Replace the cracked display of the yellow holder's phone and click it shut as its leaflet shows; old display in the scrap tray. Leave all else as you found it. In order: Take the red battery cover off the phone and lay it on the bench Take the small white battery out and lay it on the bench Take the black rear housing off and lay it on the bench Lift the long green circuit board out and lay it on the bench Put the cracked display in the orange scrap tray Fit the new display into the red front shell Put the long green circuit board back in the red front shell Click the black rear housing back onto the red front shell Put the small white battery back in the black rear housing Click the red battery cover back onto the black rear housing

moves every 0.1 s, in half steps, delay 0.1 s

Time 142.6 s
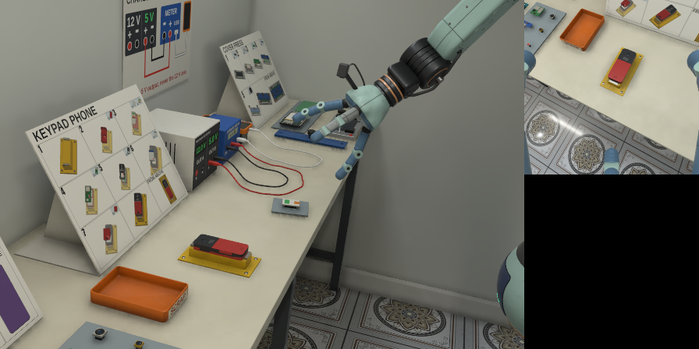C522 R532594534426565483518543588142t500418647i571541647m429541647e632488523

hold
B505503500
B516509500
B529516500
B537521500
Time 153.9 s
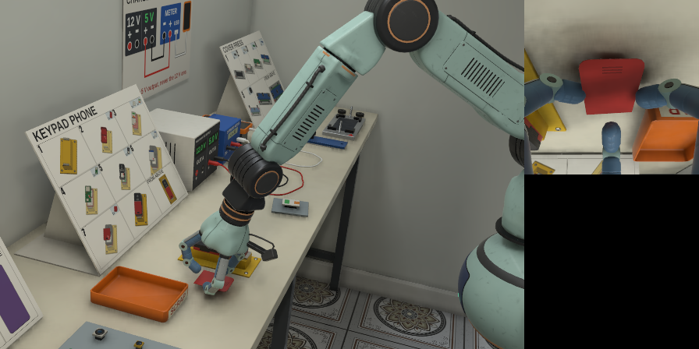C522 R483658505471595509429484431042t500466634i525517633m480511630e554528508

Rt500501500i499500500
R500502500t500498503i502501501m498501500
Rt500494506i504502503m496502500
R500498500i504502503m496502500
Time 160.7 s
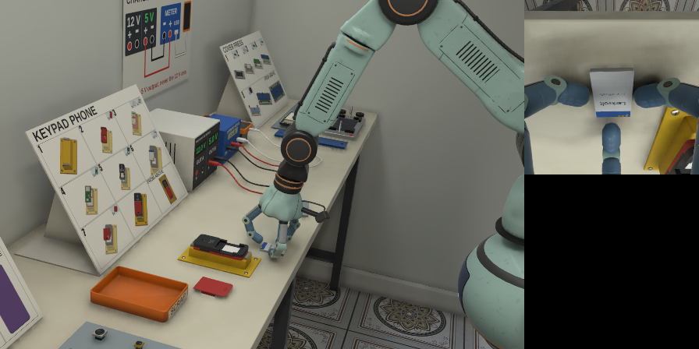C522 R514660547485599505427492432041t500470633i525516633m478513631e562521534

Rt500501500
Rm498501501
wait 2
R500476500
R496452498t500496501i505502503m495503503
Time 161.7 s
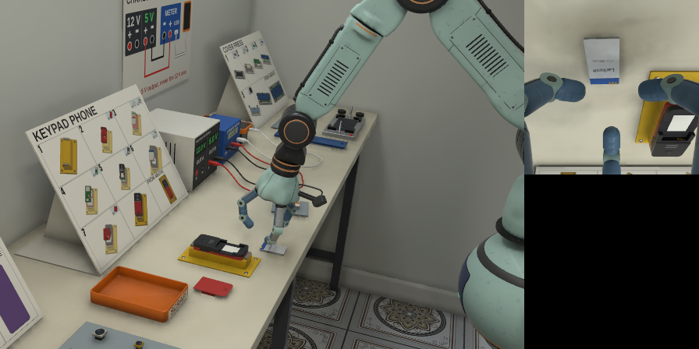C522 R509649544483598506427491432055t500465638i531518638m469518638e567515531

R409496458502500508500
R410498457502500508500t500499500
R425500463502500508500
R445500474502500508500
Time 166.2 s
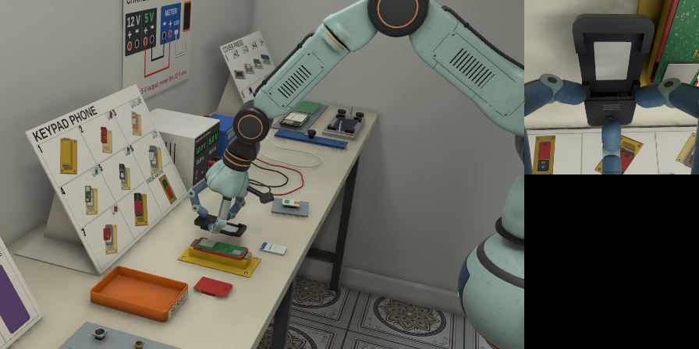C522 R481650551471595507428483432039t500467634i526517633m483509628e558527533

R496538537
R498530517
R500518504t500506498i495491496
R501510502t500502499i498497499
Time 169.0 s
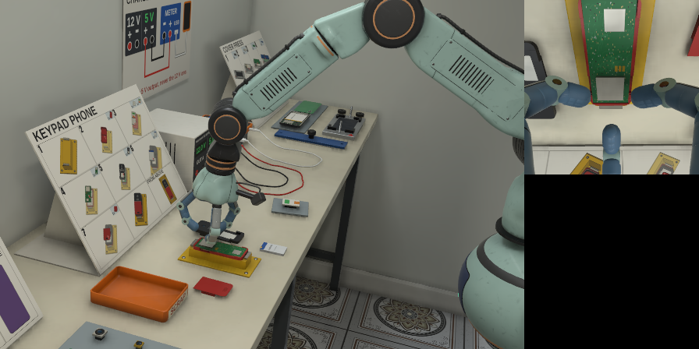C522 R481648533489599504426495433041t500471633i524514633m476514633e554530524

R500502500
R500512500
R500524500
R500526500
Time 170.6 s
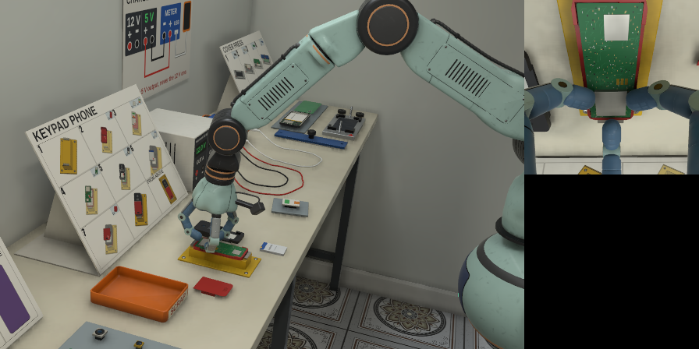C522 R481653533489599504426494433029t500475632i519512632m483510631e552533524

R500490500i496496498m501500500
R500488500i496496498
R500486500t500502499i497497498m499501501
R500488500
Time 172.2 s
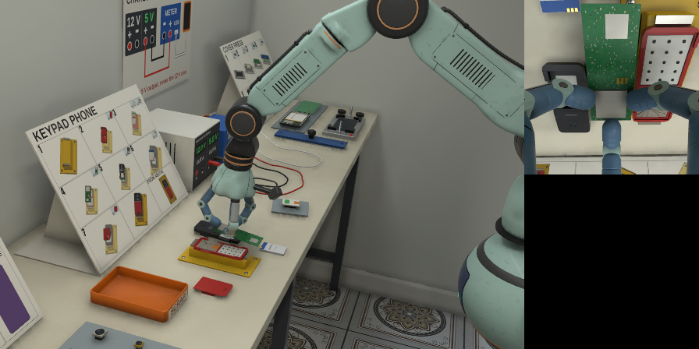C522 R491650545491600502426495433028t500476633i519512632m483510631e558526531

R561522569
R559524565498500497500
R548524555
R537522543501500497500
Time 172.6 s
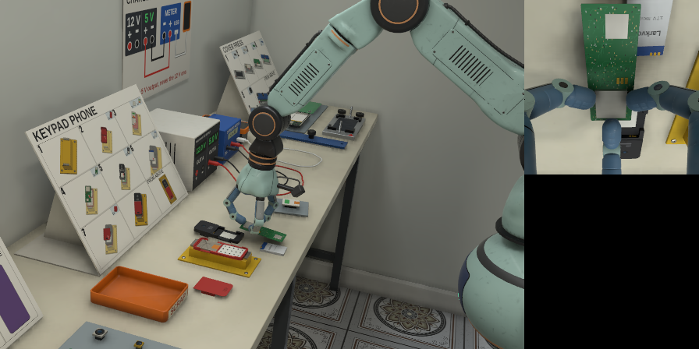C522 R505655559493600500426495433028t500476633i519512632m483510631e561525540

R521520525
R507518508i499497499
R500510500t500501500i500499500
Rt500499500i501501500m499501500
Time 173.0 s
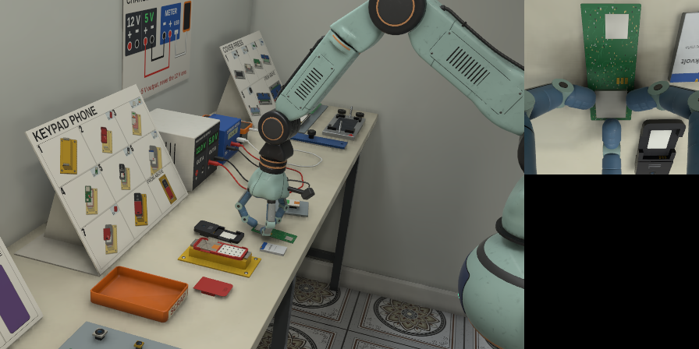C522 R510660565494600500426496433028t500476633i519512632m483510631e561527544

Rt500496500i503502500m497502500
Rm497502500
Rt500498500m496502501
Ri501500500m496502501
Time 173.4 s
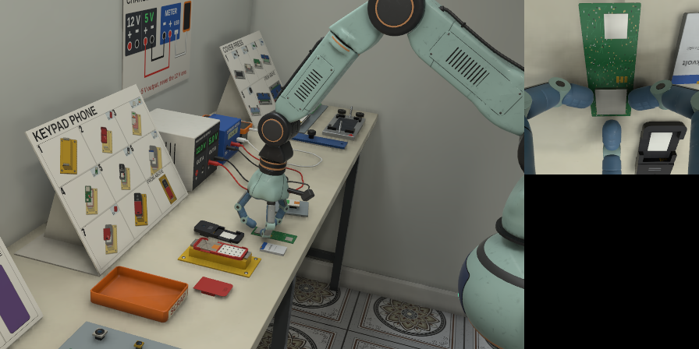C522 R510660565494600501426496433033t500473633i521513633m481511631e561527544

Rt500501500
hold
hold
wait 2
R490482490
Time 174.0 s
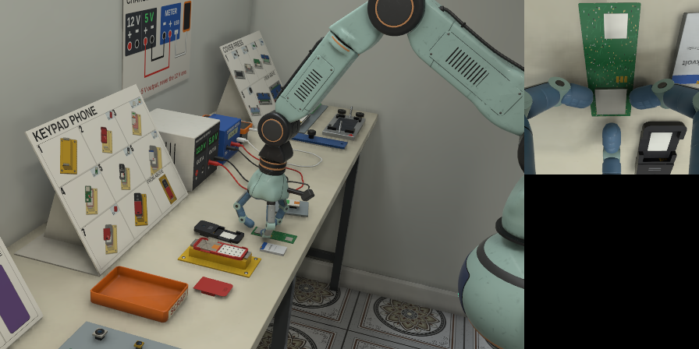C522 R510660565494600501426496433036t500473633i522513633m478513632e561527544

R477464476502500503500t500496500i505502500m496503501
R458464455502500508500
R441476437502500508500
R430482427503500510500m498501500
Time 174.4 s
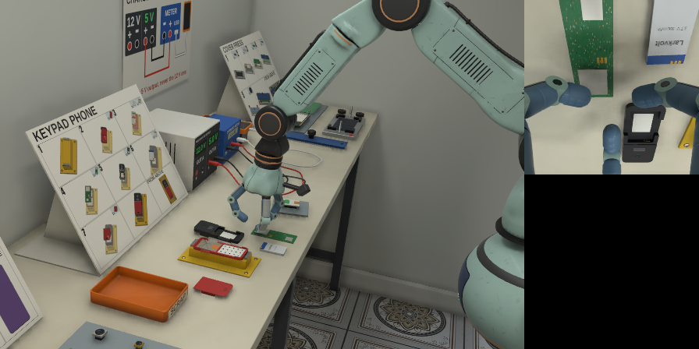C522 R505654560491600502426495433043t500470633i526515633m475515633e562524540

R428486424503500510500
R428486424503500510500
R430486427503500510500
R441488437503500510500
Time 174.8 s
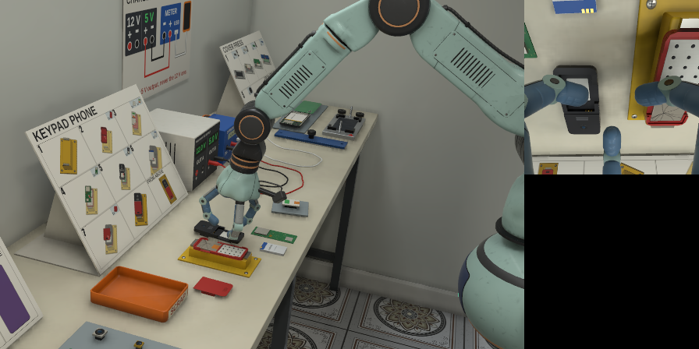C522 R489651544485599505426492433046t500469633i527515633m473516633e558526530

R456492452502500508500
R476496475
R492498493
hold
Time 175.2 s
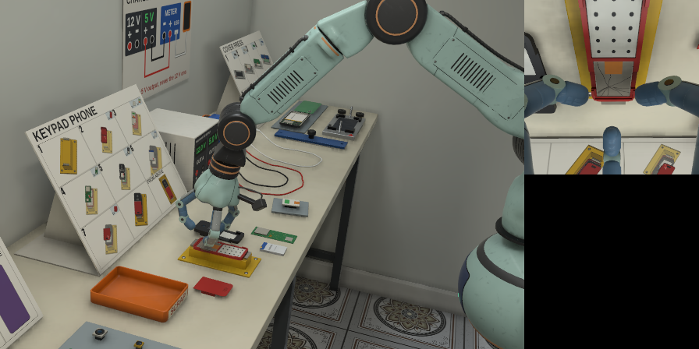C522 R479649534480598507427490433046t500469633i527515633m473516633e555528524

hold
R500512500
R500524500
R500526500
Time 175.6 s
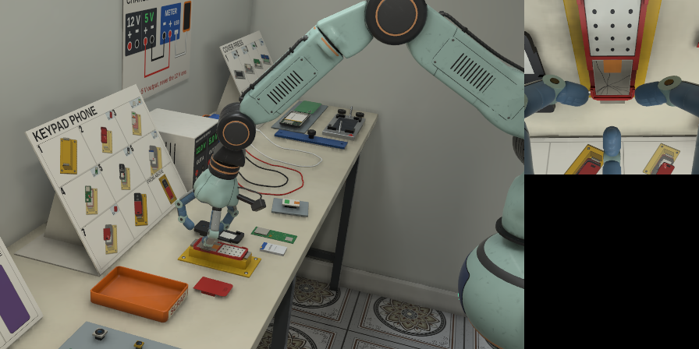C522 R479650534480598506427489433046t500469633i527515633m473516633e555529524

R500522500
hold
hold
Rt500504500i496498500m504497500
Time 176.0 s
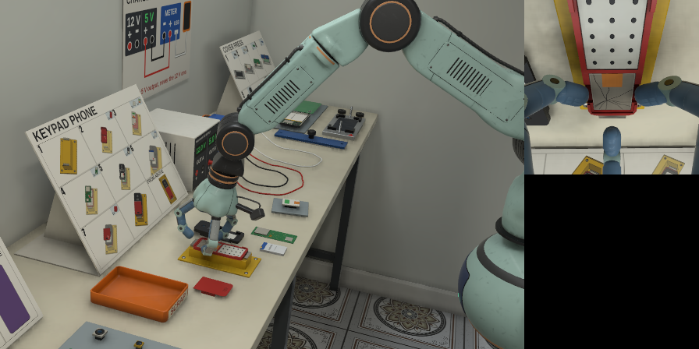C522 R479654534480598506427489433046t500469633i527515633m473516633e553532524

hold
Rt500505500i496498500m504497500
Rt500502499i498499499m502499499
Rt500504498i496497498m504498498
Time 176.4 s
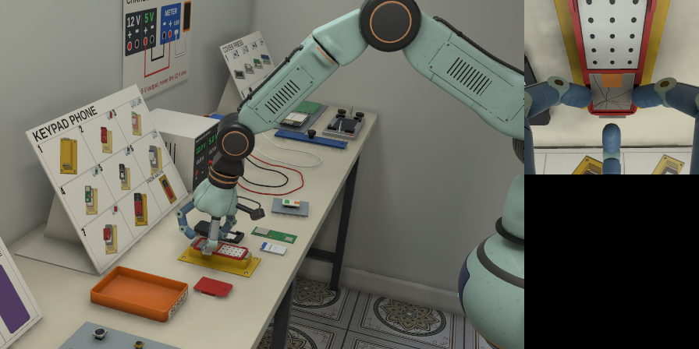C522 R479654534480598506427489433039t500473633i524514633m477513633e553531524

Rt500506497i493495496m506497496
hold
R500498500t500507497i492494496m504498498
R500494500
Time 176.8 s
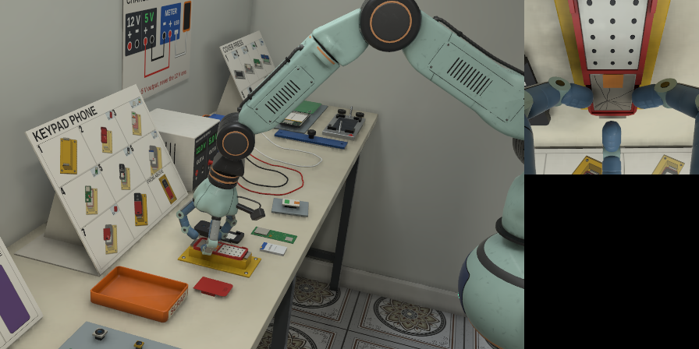C522 R479654534480598506427489433034t500473633i524515633m482511629e553531524

R500490500
R500486500i493494496m500500501
R499486498t500505498i494494496m499501501
R500488500t500503498i496493497m498501501
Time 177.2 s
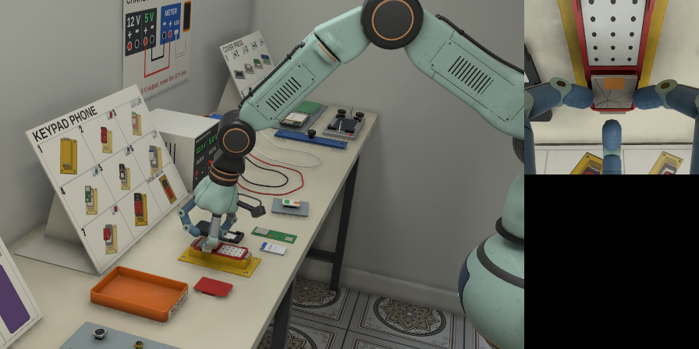C522 R479652534480598506427489433032t500474633i523516633m484510629e554530524

R500494500i498494498m497501502
Rt500502499m497502502
R500500500i498496498m497502501
hold
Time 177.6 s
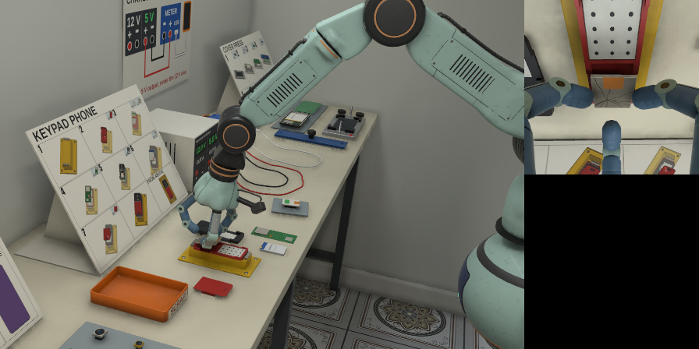C522 R479651534480598506427489433035t500473633i523515633m481511631e554529524

R498498497501498502500
R490496483500490504500t500504498i497495498m501499500
R477494465500482504500i496494497m502498499
R466494446502472508500t500505498i495494497m503498499
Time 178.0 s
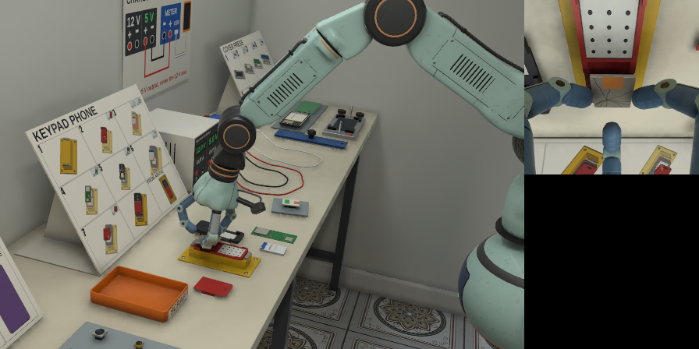C522 R478650532478597506429488430036t500473633i523515633m479512631e554529524

R459498434502464511500
R456500428500462512500
R454500429500462512500i496494497
R454500429502462511500
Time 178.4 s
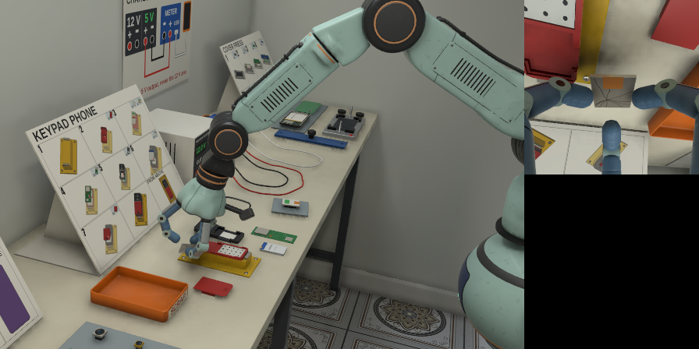C522 R469650519471596501449485415034t500473633i523515633m482510630e552531518

R456500428502462511500m499501500
R457500430500464512500t500504498i497495498
R455500431500462512500m498501501
R455500431503462512500i498495498
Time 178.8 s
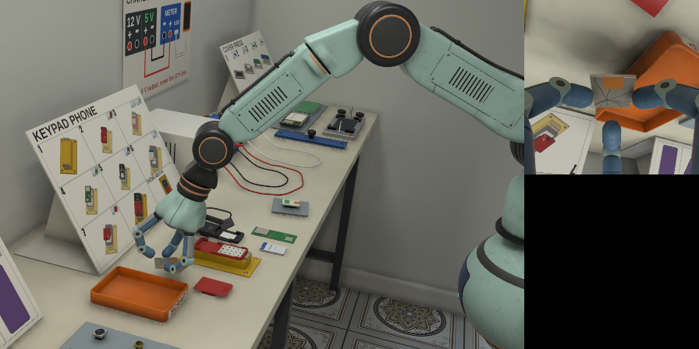C522 R459649503465593493476483404034t500473633i523515633m482511630e549537513

R455500431503464512500
R462500439499468510500
R472502456500476507500i497495498
R484500477500488504500i496495498
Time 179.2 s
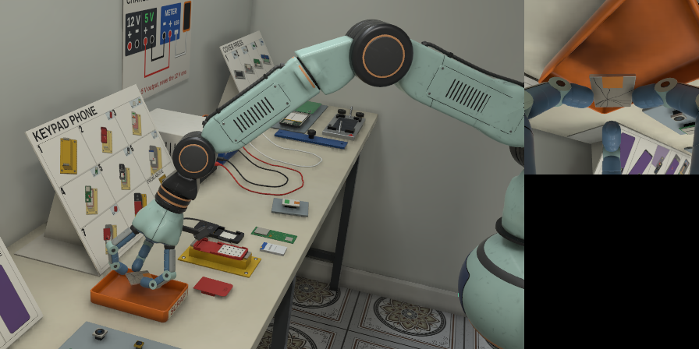C522 R450650488461591484503484401036t500473633i524515633m480511631e546544508

R495500491499496503500m501500500
Rm501500499
hold
R499504503
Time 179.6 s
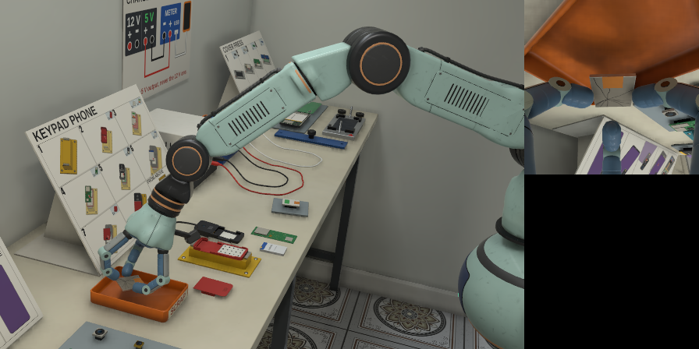C522 R448650485460590481510484402035t500473633i524515633m481511631e546546506

R499520503
R500536500t500504498i495494497
R500536500
R500526500t500503498i496496498
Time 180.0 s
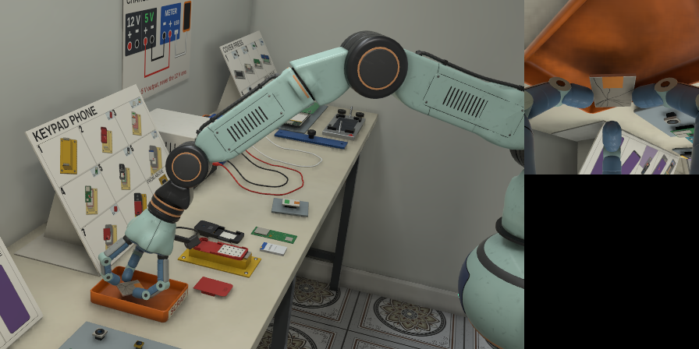C522 R448654485460590481509484402035t500473633i524515633m481511630e545549506

Rt500501499i499499499
R500504500t500499500i501501500m499501500
Rt500496500i503502500m497502500
Ri504502500
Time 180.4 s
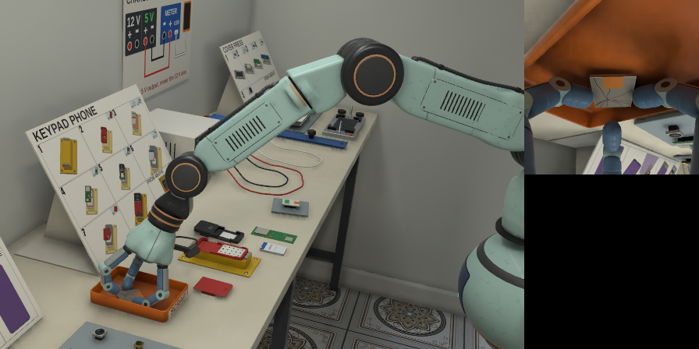C522 R448657485460590481509484402035t500473633i524515633m481511630e544551506

Ri501500500m495502501
Rm496502502
Rm496502502
hold
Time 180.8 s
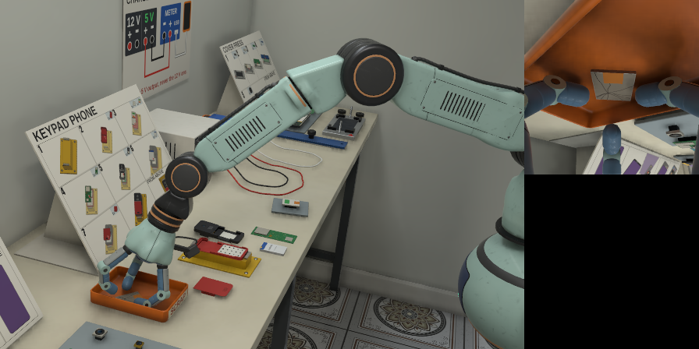C522 R448657485460590481509484402043t500469633i526516633m476514632e544551506

Rt500501500
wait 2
R505476509500502500500
R514454520499504498500t500499500i501500500m499501501
R532456544500508496500
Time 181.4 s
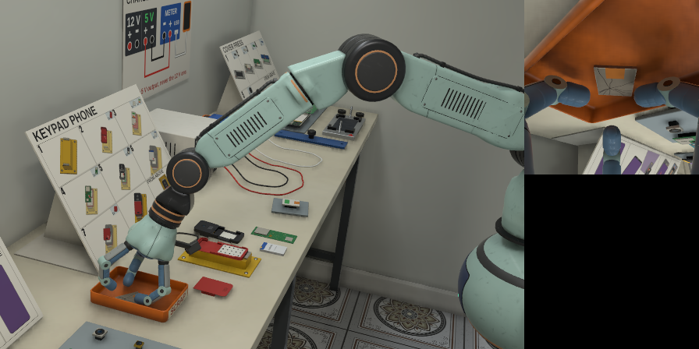C522 R448654487460590482508484402044t500470633i526516633m474515632e544549507

R549474569500512496500m499500500
R557488582500514496500
R561496589500514493500
R563500588500514493500
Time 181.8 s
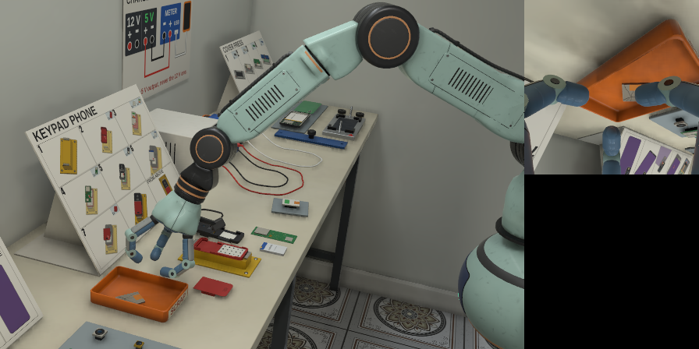C522 R459649502461591485499483401045t500469633i527516633m474515633e549536513

R563500588500514493500
R564498590500514493500
R561498589500516493500
R561500589500516493500
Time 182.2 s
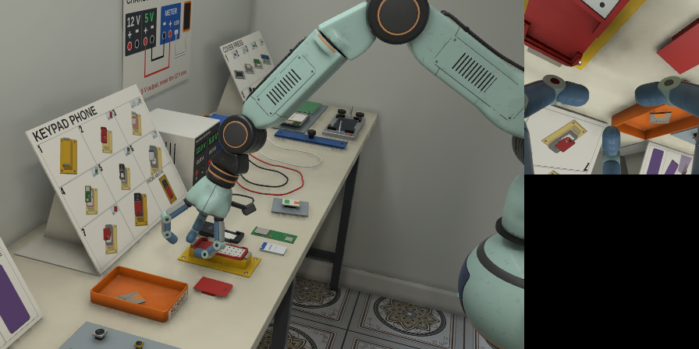C522 R473648521463592489488483402045t500469633i527516633m473515633e555528522

R563500588500514493500
R563498588500514493500
R564498590500516493500
R561500589500516493500
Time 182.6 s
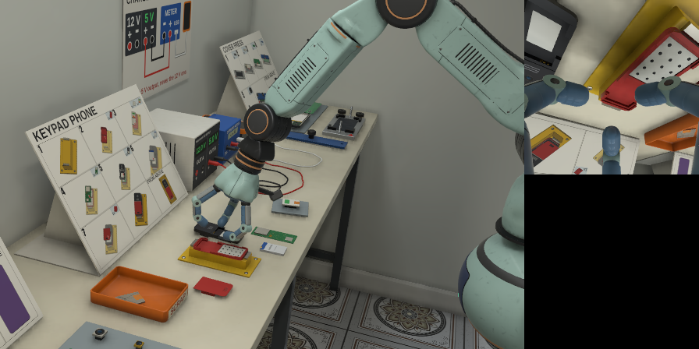C522 R487648540467594493476484404045t500469633i527516633m473515633e561522531

R561500589500516493500
R563500588500514493500
R562498587500514493500
R561498589500516493500
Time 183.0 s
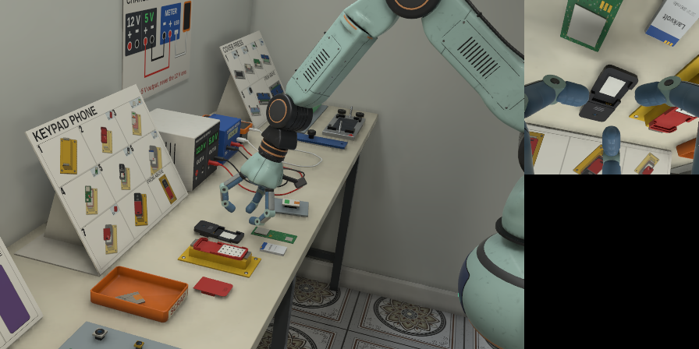C522 R501648560470595496464485408045t500469633i527516633m473515633e567519540

R563500588500516493500
R563500588501516495500
R563498588501514495500
R563498588500514493500
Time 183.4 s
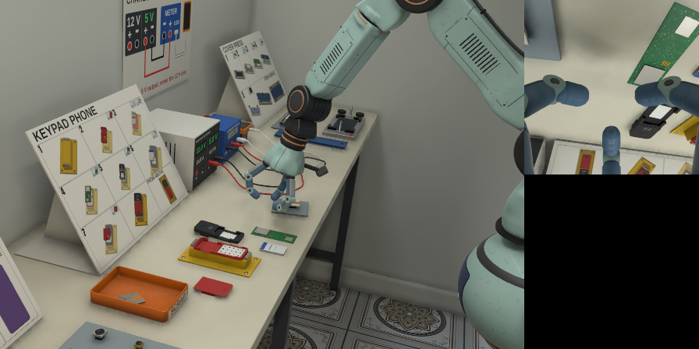C522 R514647579474597499453487413045t500469633i527516633m473515633e573517549

R559498586500514493500
R550500575501514495500
R540500558500510496500
R523500531501506497500
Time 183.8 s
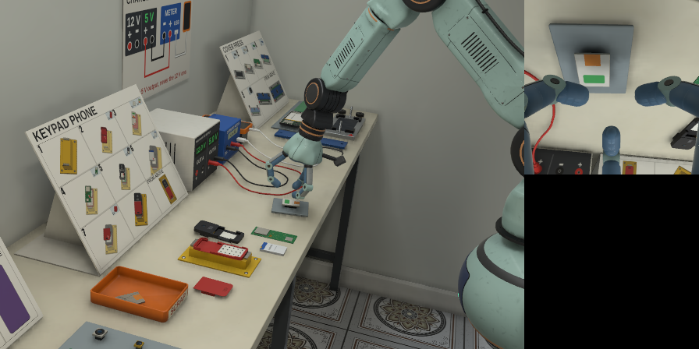C522 R526647596478597501444489418045t500469633i527516633m473515633e578517557

hold
R500500500
hold
R498504501
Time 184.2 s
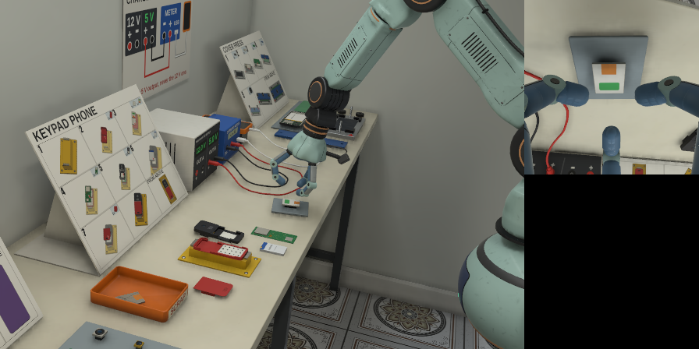C522 R528647599478598502443489419045t500469633i527516633m473515633e580517559

R488522503
R479542503
R481546504
R490536503498498501500
